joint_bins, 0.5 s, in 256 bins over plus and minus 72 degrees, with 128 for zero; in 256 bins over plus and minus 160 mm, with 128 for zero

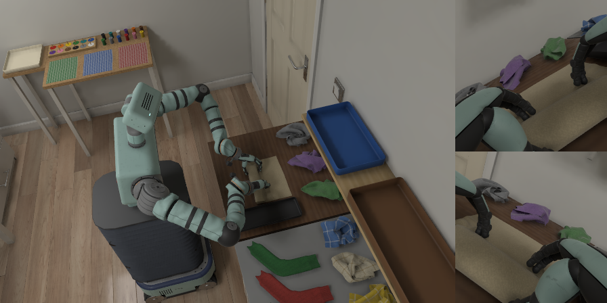R joints 68 51 -83 110 31 -61 125, 526 -76 781, 12 35 -93, 99 0 13, 51, tips 13 7 105, 18 71 105, 4 71 105. L joints 82 43 -98 106 31 -63 141, 526 26 780, 13 -35 -93, -99 0 -14, 52, tips 13 -7 104, 18 -72 105, 4 -72 105. Torso joints 202. Base. Camera 284 -1055 2262, 8 64 -76, 97 -22 -9

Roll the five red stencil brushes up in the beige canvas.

136 128 123 124 146 134 121 128 128 135 128 128 123 128 128 125 128 134 127 126 124 145 137 118 126 128 120 128 128 133 128 128 130 128 127 128 128 128
